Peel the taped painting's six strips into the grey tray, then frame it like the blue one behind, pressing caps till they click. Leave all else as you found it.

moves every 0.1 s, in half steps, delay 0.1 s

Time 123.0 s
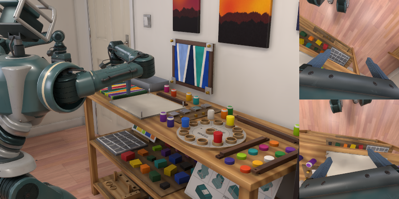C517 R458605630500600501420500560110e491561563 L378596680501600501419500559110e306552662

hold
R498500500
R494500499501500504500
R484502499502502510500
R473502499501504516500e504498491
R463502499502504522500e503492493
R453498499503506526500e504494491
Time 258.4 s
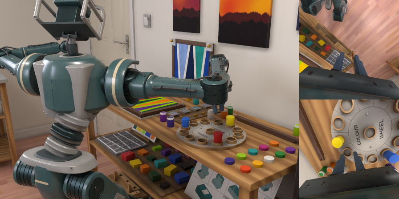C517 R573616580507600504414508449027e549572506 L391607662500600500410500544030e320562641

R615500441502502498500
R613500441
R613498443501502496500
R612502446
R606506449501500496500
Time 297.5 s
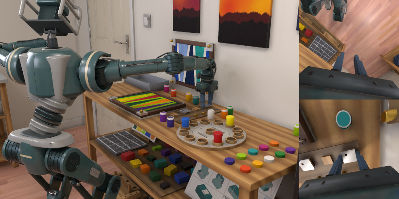C517 R568632648500600500584500555040e522564590 L358607714500600500410500543030e286561692

R500494500500500500490
R498482500
R494464501500498500500
R492448502500492500500e496480489
R488448502500480500500e496476491
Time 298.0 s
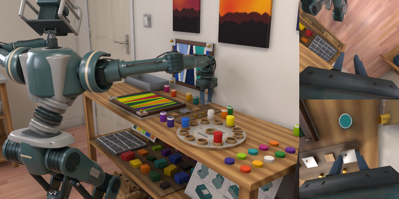C517 R567625648500600500582500557040e522562589 L358607714500600500410500543030e286561692

R484462503500462500500e498486490
R482478501500446500500
R480492502500432502500
R478498504500426502500
R478500504500424500500
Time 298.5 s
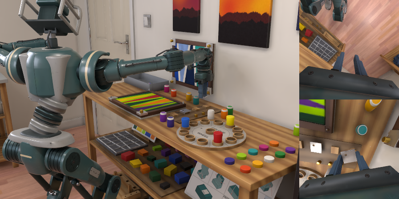C517 R563619649500600500549500587040e522560586 L358607714500600500410500543030e286561692

R480500504500424500500
R480500504500424500500e499496494
R478500504500424500500
R478500504500424500500
R480502502498424502500
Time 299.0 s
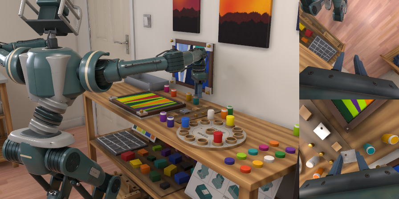C517 R557619650500600500480500598040e522561584 L357607714500600500410500543030e286561692

R480500502498424502500
R480500504500426500500
R478500504500424500500e498498492
R478500504500424500500e499496494
R480498504500424502500e499500494
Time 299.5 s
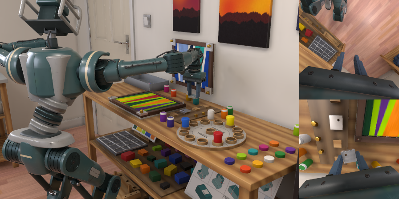C517 R552619651500600499421500561040e522562583 L358607714500600501410500543030e286561692

R480500504500424502500e499500494
R478500504500424500500
R478500504500424500500
R480500502500424500500
R478502502500428502500
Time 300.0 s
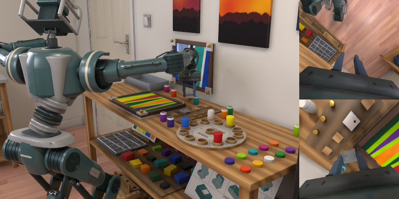C517 R546619652500600499401500488040e522562581 L358607714500600500410500543030e286561692

R474504505500432502500
R467508506500444500500
R458514506500464500500e499498496
R458516506500482500500e500498498
R467514506500492500500e500500498
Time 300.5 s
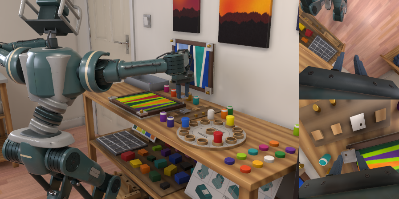C517 R537621653500600499415500448040e522563580 L358607714500600500410500543030e286561692

R478508504
hold
R498502500
hold
R500500500
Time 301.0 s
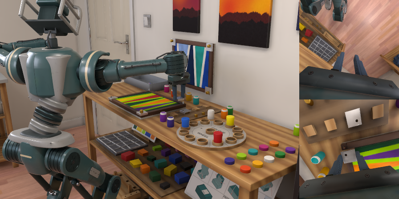C517 R533623654500600500416500446040e522563580 L358607714500600500410500543030e286561692

R505500495502500500500
R512504488504500501500
R513508485504500501500
R510510488
R505510495
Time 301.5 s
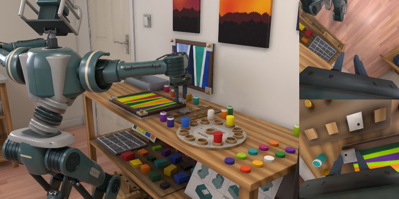C517 R536624652500600502416501446040e522564577 L358607714500600501410500543030e286561692

R504510497
R502512500
R500512500
R500510500
R502506500
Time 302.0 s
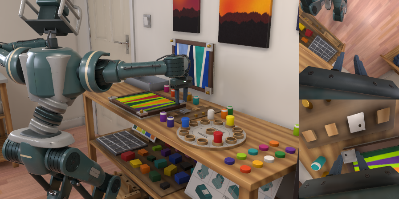C517 R536627651500600502416501446040e522565577 L358607714500600500410500543030e286561692

hold
hold
R500502500500500500510
R500502500500500500508
R500500500
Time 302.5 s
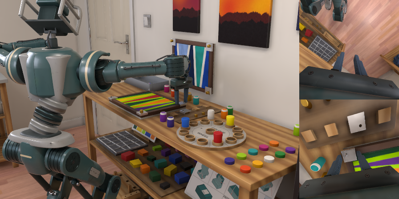C517 R536628651500600502416501446049e522565577 L358607714500600500410500543030e286561692

hold
R500498500
R502488498
R502476489500498500506
R504466467
R507466444
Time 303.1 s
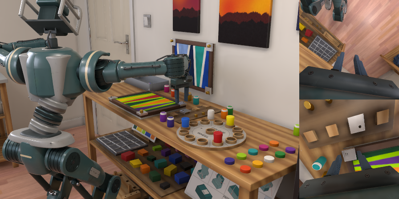C517 R537624649500600502416501446053e521565574 L358607714500600500410500543030e286561692

R513480422498500498500
R514496416496498499500
R510506435
R505508460
R503504483
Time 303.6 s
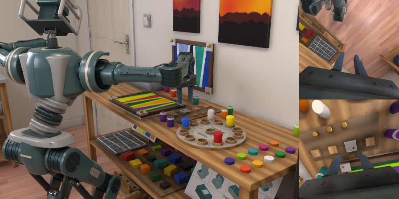C517 R539621631501600500417501445054e517572559 L358607714500600500410500543030e286561692

R501502496
R500500500
hold
R500502500
R500514498
R497528496
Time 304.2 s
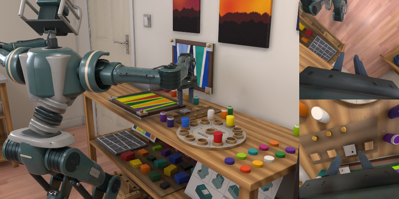C517 R540623630501600500417501445054e516572558 L358607714500600500410500543030e286561692

R497536494
R499538496
R499532496
R500522498500500500460
R500510500500500500460
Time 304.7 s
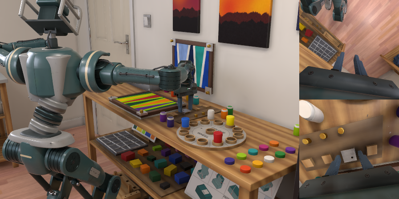C517 R539631629500600500417500445053e516573557 L358607714500600500410500543030e286561692

R500502500500500500460
R500500500500500500460
R500498500
R500486502
R499472504500502500500
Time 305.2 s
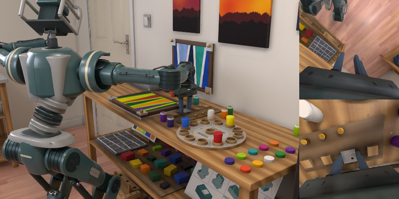C517 R539631629501600500417500445040e516573558 L358607714500600500410500543030e286561692

R495454515500506500500
R487442529500512500500
R477452558500528500500
R464470586500546500500e523460575
R456488608498558500500e523450595
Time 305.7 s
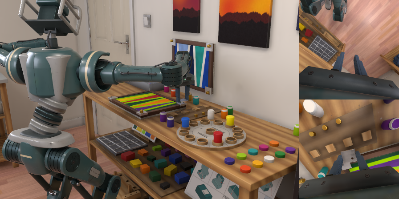C517 R534619641500600500407500464040e520567568 L358607714500600501410500543030e286561692

R452496619500566500500e517452607
R450500622502568500500e508460613
R449500624502570500500e497462623
R449500624500570500500e487470623
R449500624502570500500e477476623
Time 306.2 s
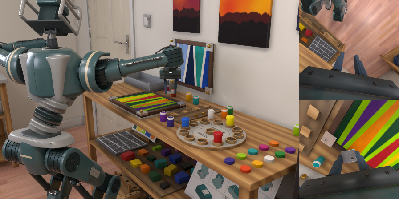C517 R521618674500600499403500525040e521556600 L358607714500600501410500543030e286562692

R449502624502570500500e467484623
R449502624502568500500e456492621
R450502622502564500500e446500619
R452504617502560500500e437508614
R459510602502546500500e436516600
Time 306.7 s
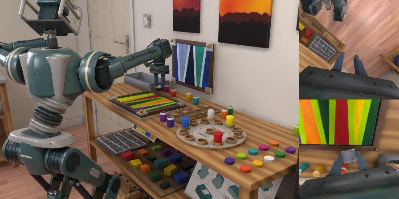C517 R507619707500600499435500576040e507555632 L358607714500600501410500543030e286562692

R465516584502528500500
R479516557502514500500
R488514535
hold
R501502504
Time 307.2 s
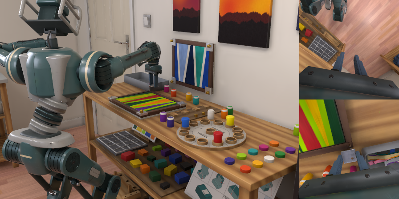C517 R501622721500600500446500584040e497559646 L358607714500600501410500543030e286562692

R502500500
hold
hold
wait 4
R481504485
R464508474500498502500
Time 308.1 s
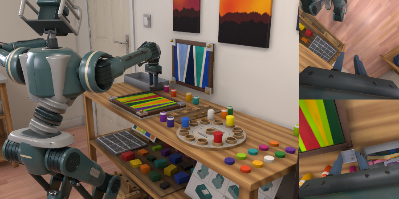C517 R501623720500600500446500584040e498559645 L358607714500600500410500543030e286562692

R467510476
R477510486
R487510494
R495512497
R500514498
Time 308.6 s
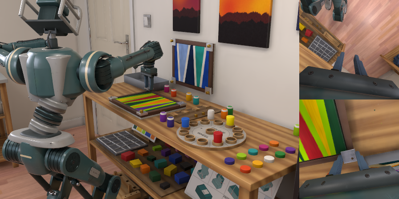C517 R494625716499600501445499584040e501558642 L358607714500600500410500543030e286562692

R502512500
R500508502
R500506502
R500502502
hold
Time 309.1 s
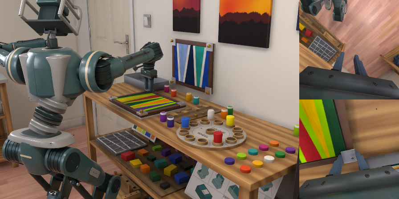C517 R494628716499600500445499584040e501560642 L358607714500600500410500543030e286562692

hold
hold
R500500500502500500510
R500500500502500500508
R500500500500500500500
hold
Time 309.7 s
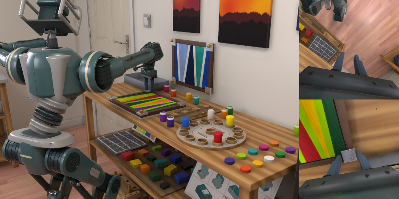C517 R495628716499600501445498584048e501560642 L358607714500600500410500543030e286562692

R500498500
R502488498
R507478493500500500484e504484491
R517468474500496500500e517474474
R532464453500490500491e532472455
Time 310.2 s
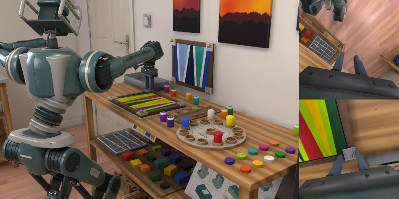C517 R496625715499600501445499584035e501558641 L358607714500600500410500543030e286562692

R549474427500482500500
R564488408500476500500
R572496398500474500500
R574500396498474500500e546502399
R573502394498472500500e537504397
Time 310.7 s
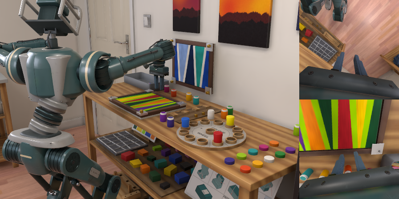C517 R513620690499600501428499570030e516554615 L358607714500600500410500543030e286562692

R573500394498472500500e530510392
R573500394498474498500e523518396
R573500394500474498500e515522397
R573500394500472500500
R573500394498472500500
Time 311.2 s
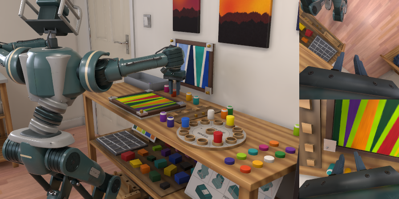C517 R531620664500600501414499551030e522558592 L358608714500600500410500543030e286561692

R573500394498472498500
R572500396498472498500
R570500399498474500500
R568502401500478500500
R560508413500484498500
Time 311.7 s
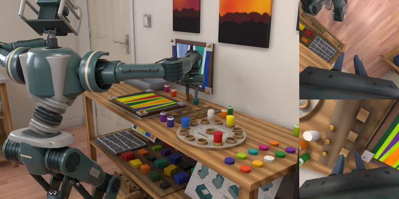C517 R552620633499600501404499527030e519568565 L358607714500600500410500543030e286561692

R549512429498488498500
R534512453
R521508471
R510504488
hold
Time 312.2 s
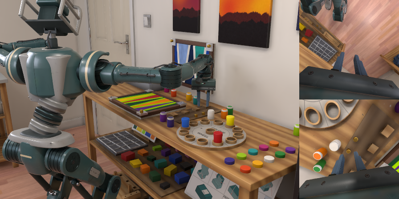C517 R560623621500600500402500522030e517571560 L358607714500600500410500543030e286561692

hold
hold
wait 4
R500514502
R500530502
R502538502
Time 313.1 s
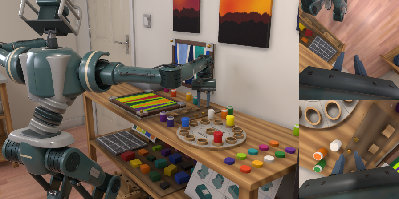C517 R560624621500600499402500522030e517571560 L358607714500600500410500543030e286561692

R502538500
R500530500
R500520500502500500470
R500510502
hold
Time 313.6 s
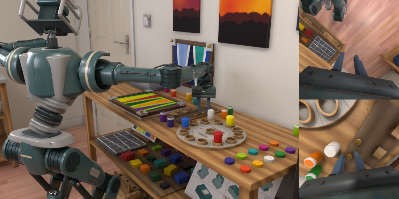C517 R560632621500600500402500522022e517572560 L358607714500600500410500543030e286561692

R500500500
R500498500
R498486500
R496472503
R494454511
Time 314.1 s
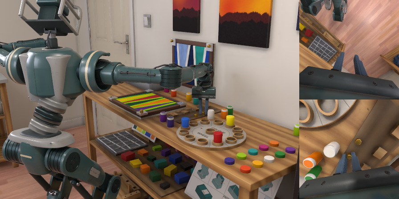C517 R560632621500600500402500522015e517572560 L358607714500600500410500543030e286561692

R486442523
R470450547
R454466568
R443486586e514470552
R437500596e514464562
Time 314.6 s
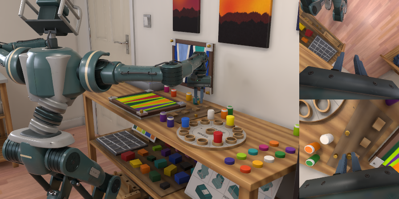C517 R553619633501600500402500522015e520567568 L358607714500600501410500543030e286561692

R442510589
R453514572
R467514549
R479512529
R490506512
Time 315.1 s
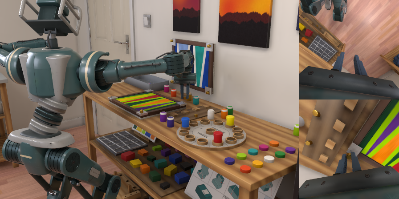C517 R540622652500600500402500522015e522562580 L358607714500600500410500543030e286562692

hold
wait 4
R502500500
hold
hold
hold
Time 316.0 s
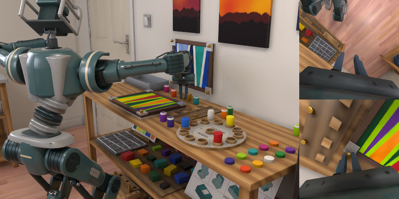C517 R539623653500600500402500522015e522562581 L358607714500600500410500543030e286562692

R498500492
R497502486
R497502486
R498502490
R501506494
R502512498
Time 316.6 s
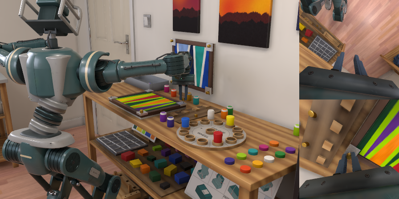C517 R539623651500600500402500522015e521563578 L358607714500600500410500543030e286562692

R500516500
R500514500
R500508500
hold
R500500500
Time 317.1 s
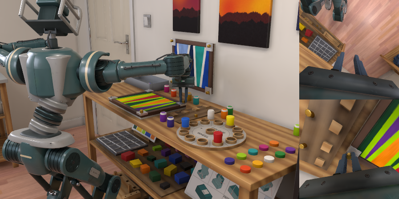C517 R539626651500600500402500522015e522564578 L358607714500600500410500543030e286562692

hold
R500500500500500500510
R500500500500500500506
hold
hold
hold
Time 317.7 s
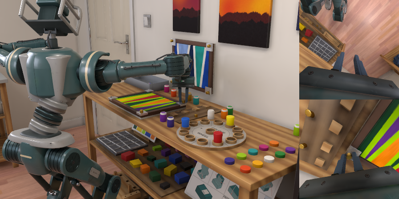C517 R539626651500600500402500522021e522564578 L358607714500600500410500543030e286562692

R500494500
R500488500
R500484500
R500484500
hold
hold
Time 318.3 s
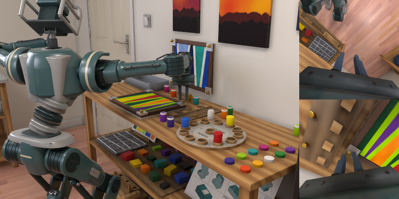C517 R539623651500600500402500522021e521564578 L358607714500600500410500543030e286562692

hold
R500500500500500500479
hold
hold
hold
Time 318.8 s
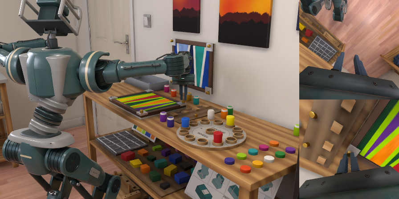C517 R539623651500600500402500522000e521564578 L358607714500600500410500543030e286562692

hold
hold
R500504500
R500510500
R500516500
R500524500
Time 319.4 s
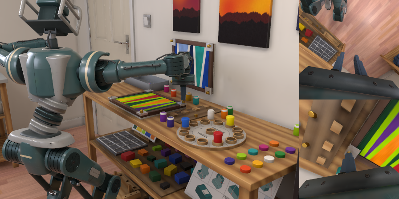C517 R539623651500600501402500522000e521564578 L358607714500600500410500543030e286562692

R500532498
R502538498
R502540498
R502542498
hold
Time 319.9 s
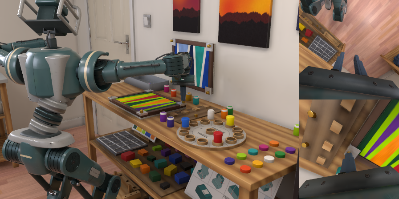C517 R539624651501600501402501522000e522564578 L357607713501600501410500543030e286562692

hold
R502520498
R502500498498500502519e500494500
R504490489e498494490
R508484476500500500529
R516482448
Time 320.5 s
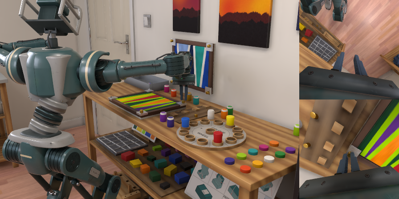C517 R540622648500600500402500522019e521564576 L357608714500600500410500543030e286562692

R527484421
R533492400
R534502392
R532508400
R527512417
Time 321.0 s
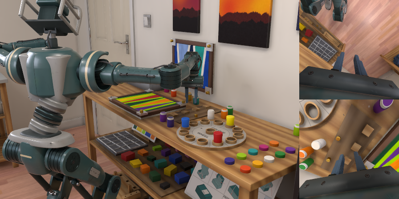C517 R548621623500600500402500522030e515574556 L358607714500600500410500543030e286561692

R518512444
R510510467
R506506487
hold
R500500500
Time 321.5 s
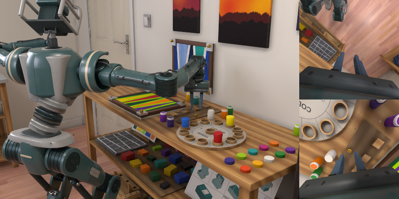C517 R551622614500600500402500522030e512577551 L358607714500600500410500543030e286561692

hold
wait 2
R500516498e498510498
R500530498
R500538498
R498538498
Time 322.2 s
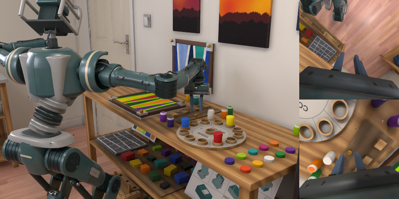C517 R551628614500600500402500522030e512578550 L358607714500600500410500543030e286561692

R498530498
R500520500500500500470
R500510500
hold
hold
